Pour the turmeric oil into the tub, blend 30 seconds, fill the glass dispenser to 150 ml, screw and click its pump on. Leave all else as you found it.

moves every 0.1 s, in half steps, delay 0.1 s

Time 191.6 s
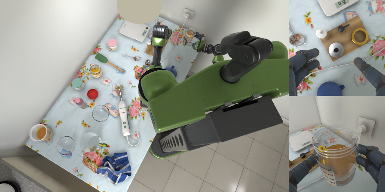C573 R590776443459534584590500544065t500460645i512542646m488541647e621769319 L537774438489598518585500552052t500535645i512465647m488465646e521761343

R502604496 L502566506471500480500t500498500i500502500m500502500
R500598496 L496574506475500484500t500491498i500507499m500507499
R500586496 L490578507483500489500t500499500i500501500m500501500
R500572496 L486574505492500495500t500492498i500506499m500506499
R500556498 L488560503t500500501i500502501m500502501
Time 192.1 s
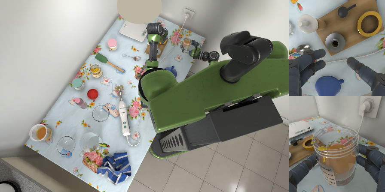C573 R590797443459534585590500544065t500460645i512542646m488541647e621769318 L537791439500600500585500552036t500526645i512472646m488473646e518760347

R500542498 L490542501t500496500i500504500m500504500
R500528498 L494522498500500500500t500489497i500509498m500509498
R500518498 Lt500502501i500501500m500499500
R500510498 Li500498501m500497501
Lt500508502
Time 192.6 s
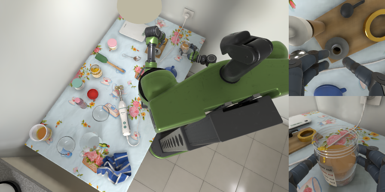C573 R591804443459534585590500544065t500460645i512542646m488541647e621769319 L536797440500600500585500552026t500521644i512478646m488478646e518760346

hold
hold
hold
R500500498
hold
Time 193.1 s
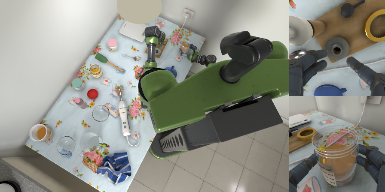C573 R590805443459534585590500544065t500459645i512542646m488541647e621769319 L536796440500600500585500552034t500527646i512475647m488475647e518760346

L502498500
hold
hold
hold
L500508498
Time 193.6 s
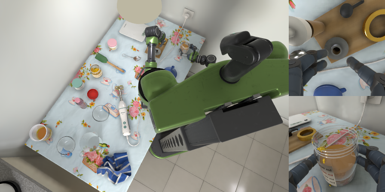C573 R590805443459534585590500544065t500459645i512542646m488541646e621769319 L536796440500600500585500552034t500527646i512475647m488475647e518760346

L500518498
L500532498
L500542500
L500544500
L500540500
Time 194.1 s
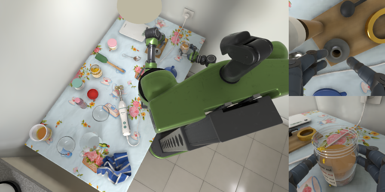C573 R590805443459534585590500544065t500459645i512542646m488541646e621769319 L536804440500600500585500552034t500527646i512475647m488475647e518760345

L500528498
L500518498
L500508498
hold
hold
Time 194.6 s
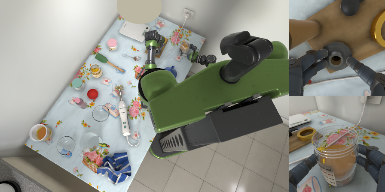C573 R590805443459534585590500544065t500459645i512542646m488541646e621769319 L536808440500600500585500552034t500527646i512475647m488475647e518761345

hold
Lt500495500i500506500m500505500
hold
Lt500495500i500506500m500505500
Lt500495500i500506500m500505500
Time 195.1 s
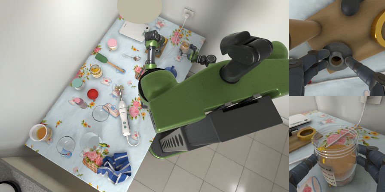C573 R590805443459534585590500544065t500459645i512542646m488541646e621769319 L536808440500600500585500552026t500523646i512480647m488479647e518761345

Lt500495500i500506500m500505500
Lt500495500i500506500m500505500
Lt500498499i500502499m500502499
Lt500494497i500505497m500505498
Lt500490496i500508497m500507497
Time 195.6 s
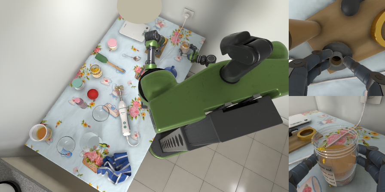C573 R590805443459534585590500544065t500459645i512542646m488541646e621769319 L536808440500600500585500552020t500520646i512484647m488482647e518761345

Lt500489496i500509497m500508497
L500496498
L500494498
L500482498
L500468500
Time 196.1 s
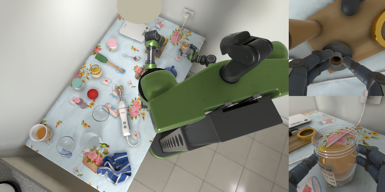C573 R590805443459534585590500544065t500459645i512542646m488541646e621769319 L536807440500600500585500552018t500519645i512484647m488483646e518761345

L500444500
L500422500
L504408498
L508402499
L524410500500502500500
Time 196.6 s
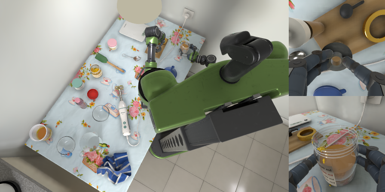C573 R590805443459534585590500544065t500459645i512542646m488541646e621769319 L536793440500600500585500552018t500519645i512484647m488483646e518759348

L546426503500504500500
L573448505500506500500
L599472505498510500500
L617488508498512500500
L627498508500512500500
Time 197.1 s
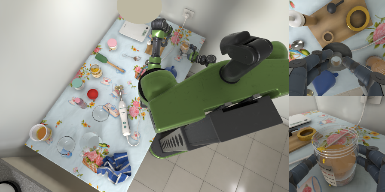C573 R590805443459534585590500543065t500459645i512542646m488541646e621769319 L550780441500600500587500548018t500519645i512484647m488483646e525755354

L629498509500512500500
L629500509502512498500
L621502508500510498500
L609508507502510498500
L586514504502508500500
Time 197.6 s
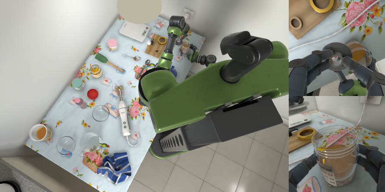C573 R591805443459534585590500543065t500459645i512542646m488541646e621769319 L581781444500600499592501540018t500519645i512484647m488483646e537749360

L560522502502506500500
L534522502
L516520499500502498500
L504512500
L500506498
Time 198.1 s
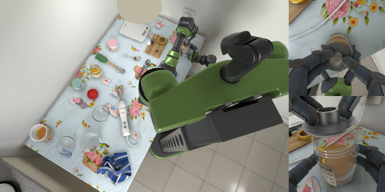C573 R591805443459534585590500544065t500459645i512542646m488541646e621769319 L589785445500600500593500537018t500519645i512484647m488483646e540747361

hold
hold
hold
hold
hold
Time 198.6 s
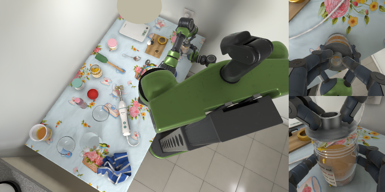C573 R591805443459534585590500544065t500459645i512542646m488541646e621769319 L589786445500600500593500537018t500519645i512484647m488483646e540747361

L498498498
hold
hold
L498500498
L500502498
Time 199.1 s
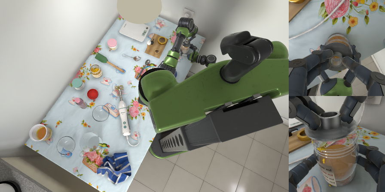C573 R591805443459534585590500544065t500459645i512542646m488541646e621769319 L589786445500600500593500537018t500519645i512484647m488483646e540747361

L500504500
L502506500
L502508500
L502510498
L500510498
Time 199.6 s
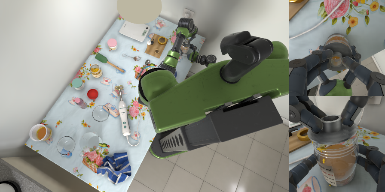C573 R591805443459534585590500544065t500459645i512542646m488541646e621769319 L590787445500600500593500537018t500519645i512484647m488483646e540747361

L500510498
hold
L498508498
L498508498
hold
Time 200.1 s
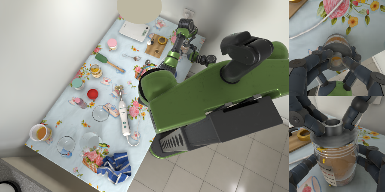C573 R591805443459534585590500543065t500459645i512542646m488541646e621769319 L590788445500600500593500537018t500519645i512485646m488483646e540747361

hold
hold
L496508498
hold
hold
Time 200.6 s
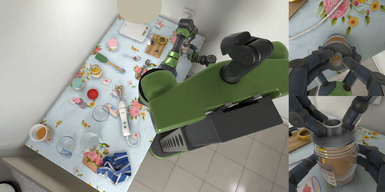C573 R591805443459534585590500543065t500459645i512542646m488541646e621769319 L590788445500600500593500537018t500519645i512485646m488483646e540747361

hold
L496506496i500506499
L498506494
L500508494
L502508496
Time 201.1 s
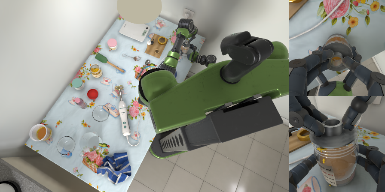C573 R591805443459534585590500543065t500459645i512542646m488541646e621769319 L590788445500600500593500537018t500519645i512485646m488483646e540747360

hold
L502506498
L500500500
L500500502
L496500502
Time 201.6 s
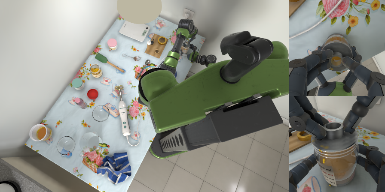C573 R591805443459534585590500543065t500459645i512542646m488541646e621769319 L590789445500600500593500537018t500519645i512484646m488483646e541747361

hold
L494500500
L494500498
hold
L498500496
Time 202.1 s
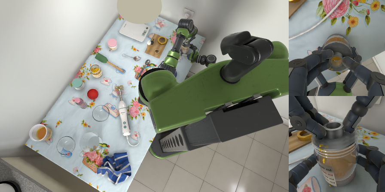C573 R591805443459534585590500543065t500459645i512542646m488541646e621769319 L590789446500600500593500537018t500519645i512485646m488483646e540747361

hold
hold
Rt500520498
hold
hold
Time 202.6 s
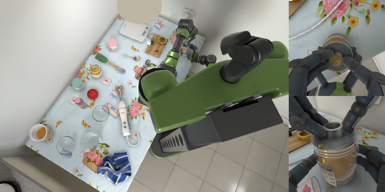C573 R591805443459534585590500544065t500459645i512542646m488541646e621769319 L590789446500600500593500537018t500519645i512485646m488483646e540747360

Lt500494499i500504499m500505499
Lt500499500i500501500m500501500
Lt500501500i500499500m500499500
Lt500503500i500497500m500497500
Lt500504500i500496500m500496500
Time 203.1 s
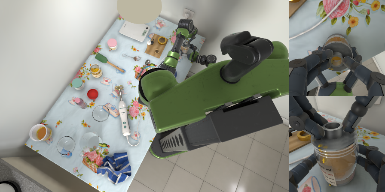C573 R591805443459534584590500544065t500459645i512542646m488541646e621769319 L590789445500600500593500537021t500520645i512484647m488481647e540747360

Lt500507500i500490500m500492500
Lt500518500i500479500m500482500
Lt500528499i500469499m500472499
Lt500535497i500461496m500463497
Lt500519499i500471497m500475498
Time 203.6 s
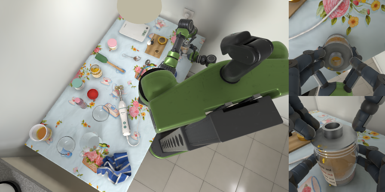C573 R591805443459534584590500544065t500459646i512541646m488540646e621769319 L590790445500600500593500537079t500549645i512453646m488453646e540747360

Lt500505501i500491500m500492500
Li500504502m500503501
Li500507502
L500496498i500505501m500503501
L500494498
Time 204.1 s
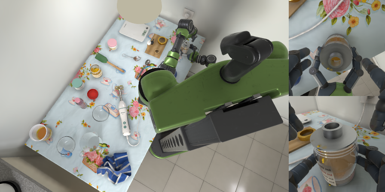C573 R590805443459534584590500544065t500459646i512541646m488540646e621769319 L590789445500600500593500537092t500555646i512445646m488446646e540747360

L500492498
L496484500500498500500
L490472505500496500500
L477462512500492500500
L459460523500484500500
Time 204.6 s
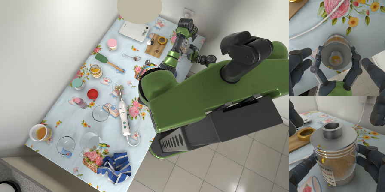C573 R590805443459534584590500544065t500459646i512541646m488540646e621769319 L589786446500600500592500538090t500554646i512447646m488447647e540747361

L438470534500476500500
L417490544500470500500
L403510551500466500500
L397528551500464500500
L397542547500464500500
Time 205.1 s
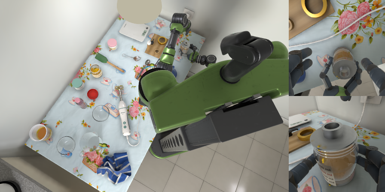C573 R590805443459534584590500544065t500459646i512541646m488540646e621769319 L573783455500600499583500556090t500554646i512447646m488447647e533746365

L399552543500464502500
L406558538502468502500
L418558532502474502500
Rt500522496m500484497 L433552522502480500500
L453538513502486500500
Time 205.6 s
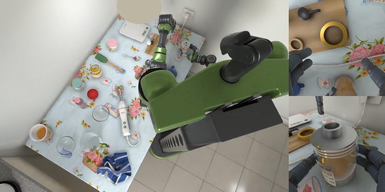C573 R590805443459534584590500544065t500459646i512541646m488540646e621769319 L552795464500600499566500575090t500554646i512447646m488447647e526746366

L472524508502490500500
hold
hold
hold
hold
